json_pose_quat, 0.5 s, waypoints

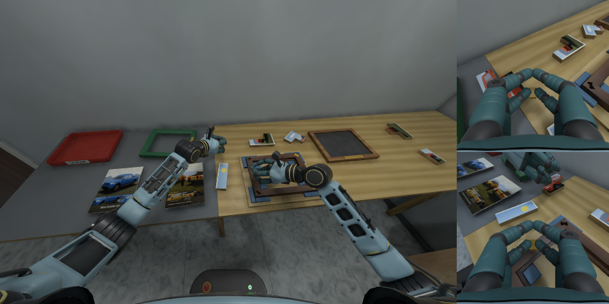R 484 -109 93, 46 71 -53, 84 -54 0, 0, tips 19 -6 131, 19 7 131, -19 11 131, -19 -9 131. L 643 34 92, 72 -47 -51, -54 -84 0, 0, tips 19 6 130, 19 -7 131, -19 -10 131, -19 10 132. Base. Head 0 48. Camera 133 -2 592, 67 0 -74, 0 -100 0
{"right": {"position": [0.484, -0.109, 0.093], "rotation": [0.231, -0.768, -0.419, -0.426], "gripper": 0.000, "thumb": [0.019, -0.006, 0.131], "index": [0.019, 0.007, 0.131], "middle": [-0.019, 0.011, 0.131], "ring": [-0.019, -0.009, 0.131]}, "left": {"position": [0.643, 0.034, 0.092], "rotation": [0.139, 0.834, -0.247, 0.474], "gripper": 0.000, "thumb": [0.019, 0.006, 0.130], "index": [0.019, -0.007, 0.131], "middle": [-0.019, -0.010, 0.131], "ring": [-0.019, 0.010, 0.132]}, "base": [0.000, 0.000, 0.000], "head": [0.001, 0.836]}

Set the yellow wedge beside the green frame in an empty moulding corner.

{"right": {"rotation": [0.231, -0.768, -0.419, -0.425], "thumb": [0.019, -0.004, 0.130], "index": [0.019, 0.004, 0.129], "middle": [-0.019, 0.006, 0.129], "ring": [-0.019, -0.004, 0.130]}, "left": {"rotation": [0.140, 0.834, -0.247, 0.474], "thumb": [0.019, 0.004, 0.130], "index": [0.019, -0.005, 0.130], "middle": [-0.019, -0.003, 0.129], "ring": [-0.019, 0.002, 0.129]}, "base": [-0.080, -0.052, -0.089], "head": [0.004, 0.837]}
